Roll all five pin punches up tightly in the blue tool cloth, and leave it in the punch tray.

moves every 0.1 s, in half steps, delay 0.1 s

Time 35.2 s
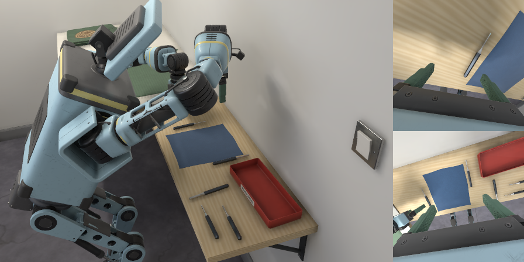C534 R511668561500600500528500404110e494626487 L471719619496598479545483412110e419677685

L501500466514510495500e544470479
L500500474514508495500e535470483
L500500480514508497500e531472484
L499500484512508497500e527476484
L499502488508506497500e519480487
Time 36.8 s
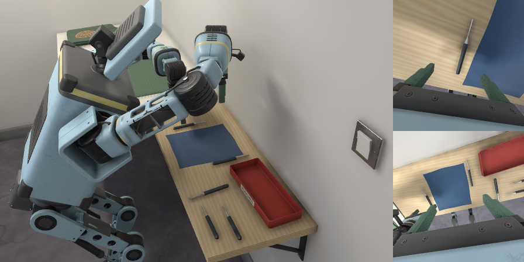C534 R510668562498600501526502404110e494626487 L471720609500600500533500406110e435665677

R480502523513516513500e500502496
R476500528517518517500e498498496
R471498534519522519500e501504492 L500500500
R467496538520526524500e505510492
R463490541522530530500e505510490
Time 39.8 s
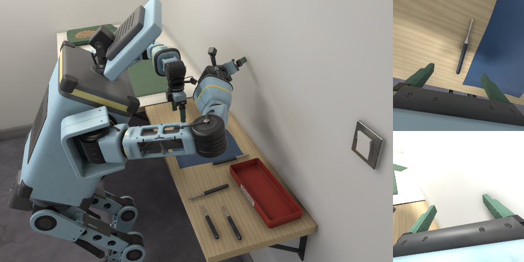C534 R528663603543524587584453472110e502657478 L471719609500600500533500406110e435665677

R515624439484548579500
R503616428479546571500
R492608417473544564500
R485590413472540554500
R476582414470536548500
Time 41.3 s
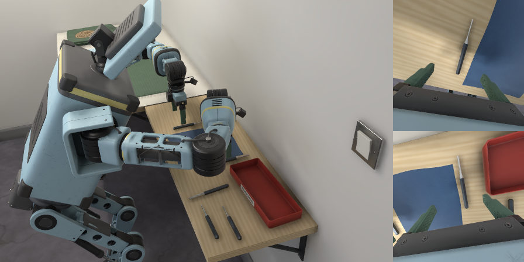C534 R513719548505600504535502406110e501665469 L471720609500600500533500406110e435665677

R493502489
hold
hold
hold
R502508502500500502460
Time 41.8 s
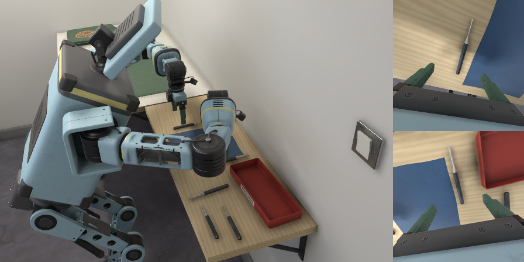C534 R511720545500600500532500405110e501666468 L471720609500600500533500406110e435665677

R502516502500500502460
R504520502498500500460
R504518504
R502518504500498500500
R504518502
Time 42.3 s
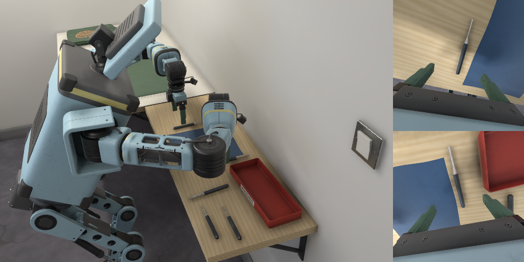C534 R512724546500600499532499405108e501668470 L471720609500600500533500406110e435665677

R504518502500500500460
R502518504500500500460
R502510502500500500461
R500504500
R500500500
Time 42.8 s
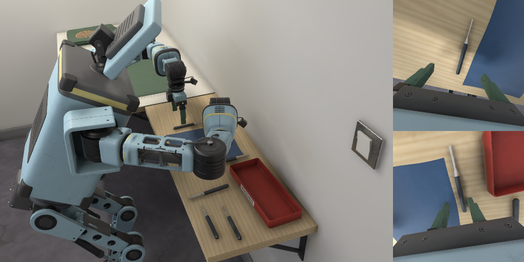C534 R513728547500600499533500405036e501670470 L471720609500600500533500406110e435665677

hold
R500500500
R500504500
R500510500
R500512500
R500510500
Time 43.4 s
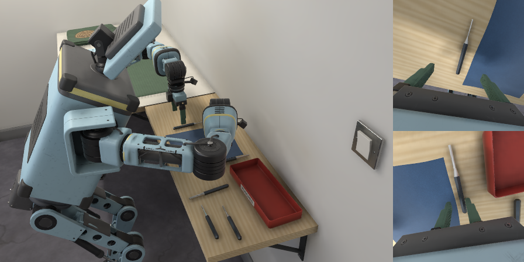C534 R512729547500600500533500405033e501671470 L471720609500600500533500406110e435665677

R500510500
R500510500
R500510500
R500510500
R500512500
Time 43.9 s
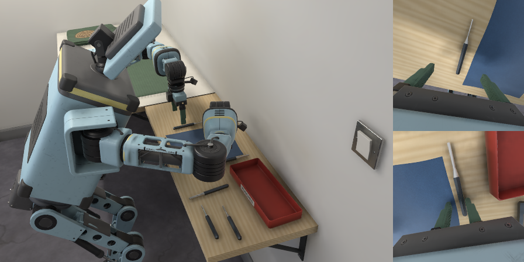C534 R512732547500600500533500405033e501672471 L471720609500600500533500406110e435665677

R500512500
R500510500
R500500500
hold
hold
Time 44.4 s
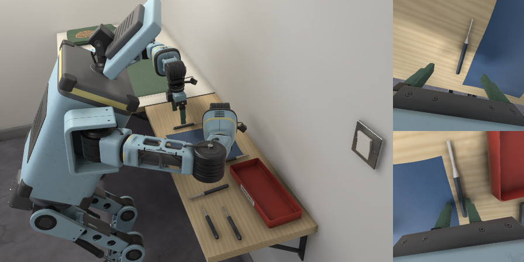C534 R512733547500600500533500405033e501673471 L471720609500600500533500406110e435665677

hold
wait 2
R500498498
R500496498500500500497
hold
hold
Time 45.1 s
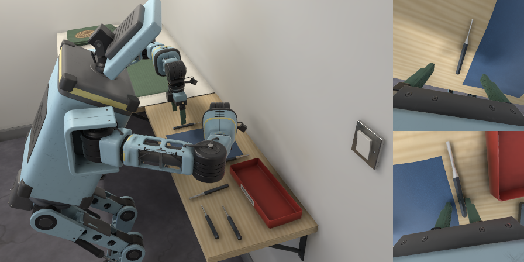C534 R512733547500600500533500405030e501673470 L471720609500600500533500406110e435665677

R500500500500500500497
hold
R500500500500500500497
hold
R500500500500500500497
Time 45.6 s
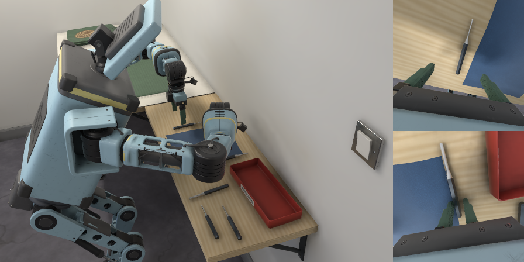C534 R512733547500600500533500405024e501673470 L471720609500600500533500406110e435665677

hold
R500500500500500500497
hold
R500500500500500500497
hold
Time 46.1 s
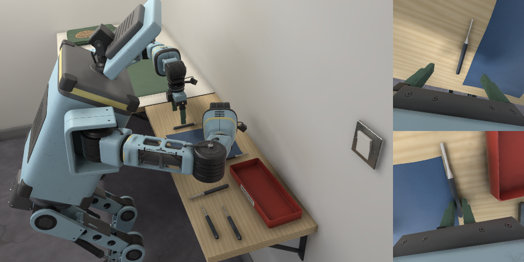C534 R512733547500600500533500405015e501673470 L471720609500600500533500406110e435665677

R500500500500500500497
hold
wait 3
L502508500500500500460
L506514500500500500460
L508518501500500500460
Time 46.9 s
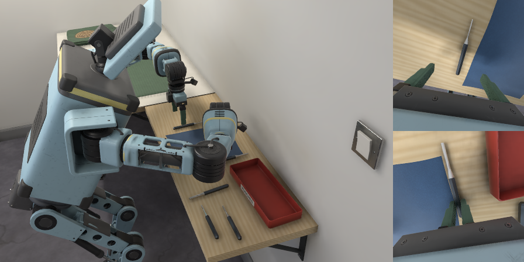C534 R512733547500600500533500405014e501673470 L471721609500600500533500406102e435665677

L506518500500502500460
L506516500500502500460
L506516500500500500466
L508518501
L506516500
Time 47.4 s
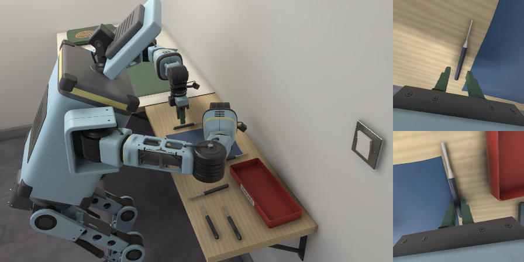C534 R512733547500600500533500405014e501673470 L473725609500600500532500405032e435667677

L504508500
L502502500
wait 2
L500502500
L500508500
L500510500
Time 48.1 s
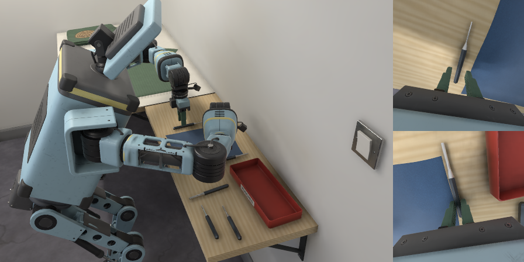C534 R512733547500600500533500405014e501673470 L474727609500600500532500405032e436669676

L500510500
L500510500
L498512500
L498512500
L500510500
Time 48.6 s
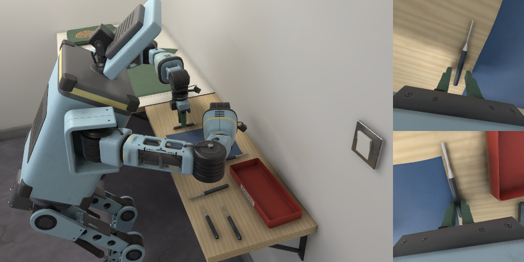C534 R512733547500600500533500405014e501673470 L474730609500600500532500405032e436670676

L502510500
L500510500
L500510500
L500510500
L500512500
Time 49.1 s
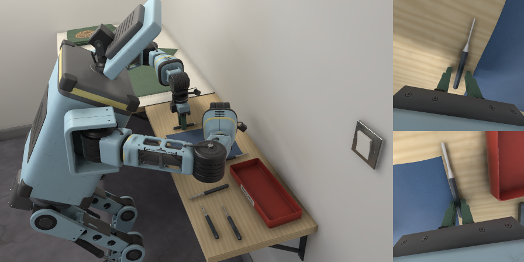C534 R512733547500600500533500405014e501673470 L474733609500600500532500405032e436672676

L500500500
hold
hold
hold
hold
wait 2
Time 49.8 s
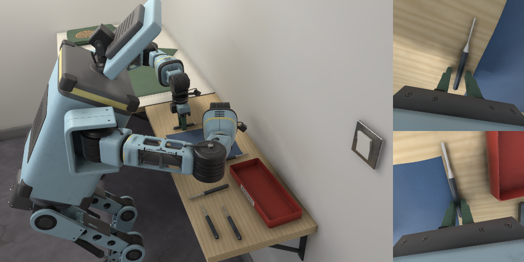C534 R512733547500600500533500405014e501673470 L474733609500600500532500405032e436672676

L500498500
L500496500500500500497
hold
L500500500500500500497
L500500500
L500500500500500500497
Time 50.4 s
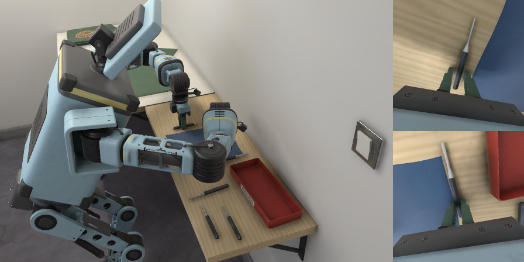C534 R512733547500600500533500405014e501673470 L474733609500600500532500405026e436672676

hold
L500500500500500500497
hold
L500500500500500500497
hold
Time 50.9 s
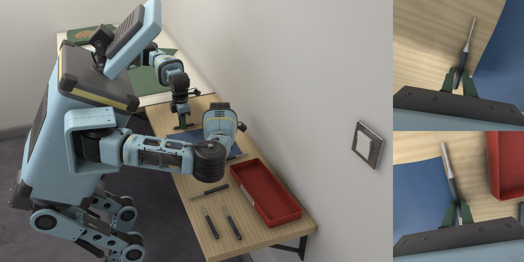C534 R512733547500600500533500405014e501673470 L474733609500600500532500405017e436672676

L500500500500500500497
hold
L500500500500500500497
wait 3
L500470500
L502438504500500500525
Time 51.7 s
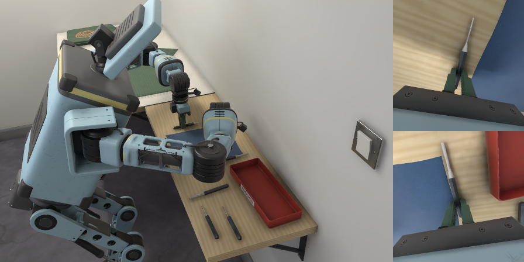C534 R512733547500600500533500405014e501673470 L474733609500600500532500405013e436672676

L508424525500502498500
L516430551
L526454576500502500500
L533478591e458486527
L535490597500502500500e460492523
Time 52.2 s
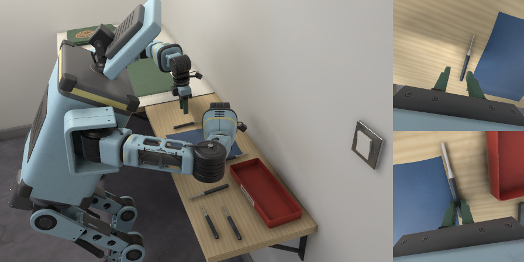C534 R512733547500600500533500405014e501673470 L478717619501600500531500405038e430665680

L535492597500504500500e467494518
L533492597
L531494593502502500500
L525496574502502500500
L518496552
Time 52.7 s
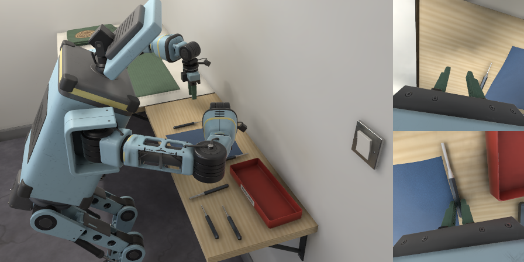C534 R512733547500600500533500405014e501673470 L487714645500600500529500404038e421663685

L510496527
hold
L500500500
hold
L498502496500500500494
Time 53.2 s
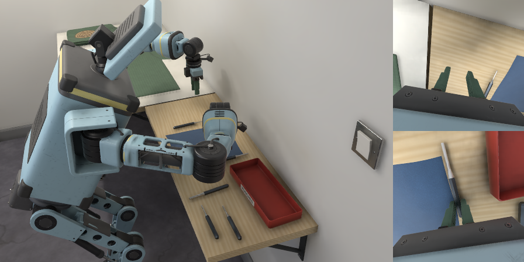C534 R512733547500600500533500405014e501673470 L490713652500600500528500404038e420663686

L490504475
L482504452
L475506432500498500500
L468508419e517496491
L466508415500498500500
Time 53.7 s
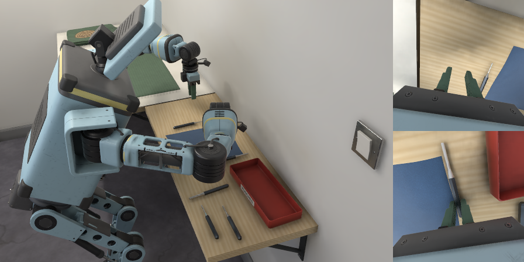C534 R512733547500600500533500405014e501673470 L485715641500600500529500404032e421664685

L466508415500496500500
L466512413
L468512417498498500500
L470516424498498500500
L471522432e534506478
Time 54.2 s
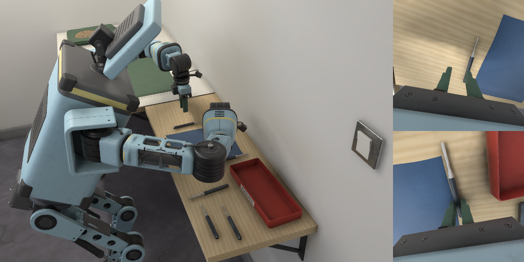C534 R512733547500600500533500405014e501673470 L476718618500600500531500405032e429665681

L480522450
L488516469
L495508486
hold
hold
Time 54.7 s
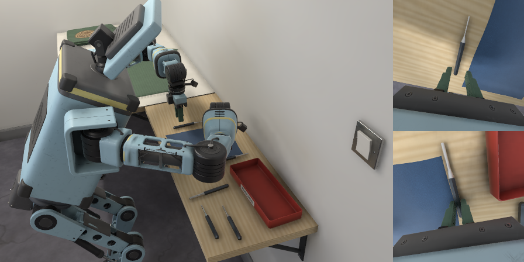C534 R512733547500600500533500405014e501673470 L472722608500600500531500405032e435667677

L506520502
L512538503
L510540503
L506532502
L502528500
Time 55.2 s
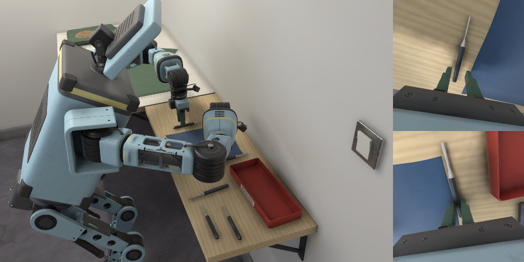C534 R512733547500600500533500405014e501673470 L473729608500600500531500405032e435670676

L500524500
L500516500
hold
hold
L500500500500500500497
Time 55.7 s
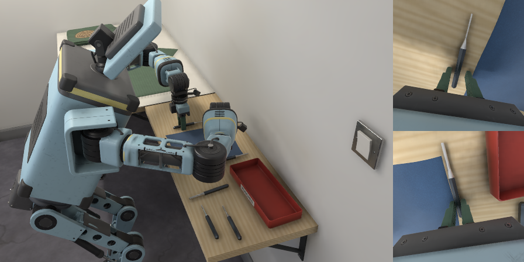C534 R512733547500600500533500405014e501673470 L474733608500600500531499405032e435673676

hold
L500500500500500500497
hold
L500498500500500500497
hold
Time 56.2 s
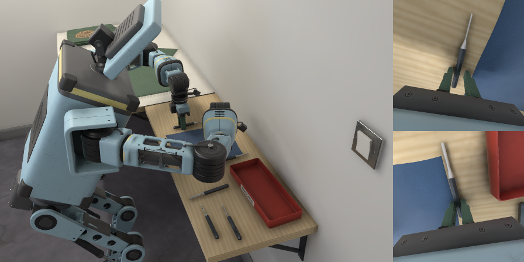C534 R512733547500600500533500405014e501673470 L474733608500600500531499405023e435673676

L500500500500500500497
hold
L500500500500500500497
hold
L500500500500500500497
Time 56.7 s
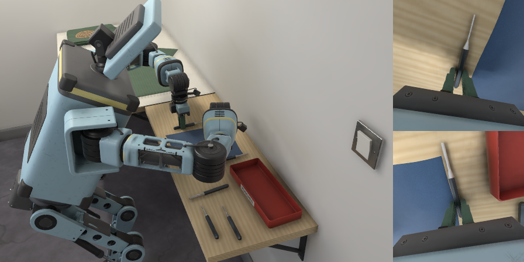C534 R512733547500600500533500405014e501673470 L474733608500600499531499405017e435673676

hold
L500500500500500500497
hold
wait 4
L500470500
L502438506500500500525e500464502
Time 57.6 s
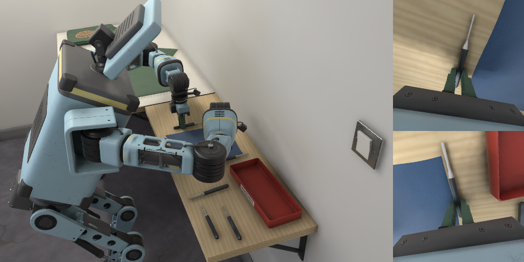C534 R512733547500600500533500405014e501673470 L473733608500600500531500405013e435673676

L510424527e485454515
L518430552
L526454576500502500500
L531478591
L535490597500502500500
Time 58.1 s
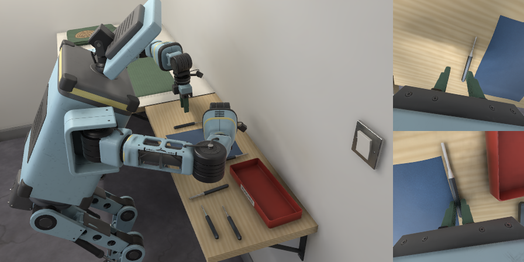C534 R512733547500600500533500405014e501673470 L478716621500600499531499405038e430664681

L535492599502504500500
L535492599e469492516
L533494593500502500500
L527494574500502500500
L518496552
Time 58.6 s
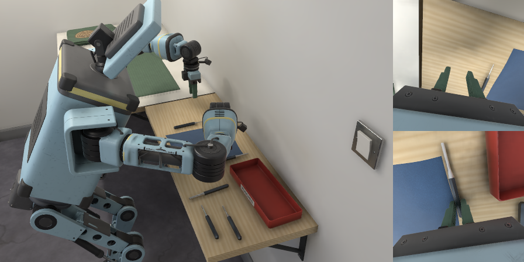C534 R512733547500600500533500405014e501672470 L488714647500600499528499404038e421663685

L510498527
hold
L500500500
hold
L498500496500500500494
L490502475
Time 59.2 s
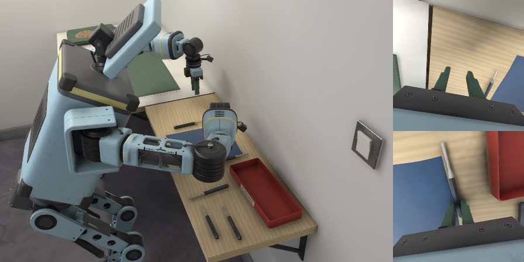C534 R512733547500600500533500405014e501672470 L490714652500600500528500404038e420663686

L482504452
L473506432500498500500
L468508419e515498493
L466510413500498500500e523498490
L466510413500496500500e527500486
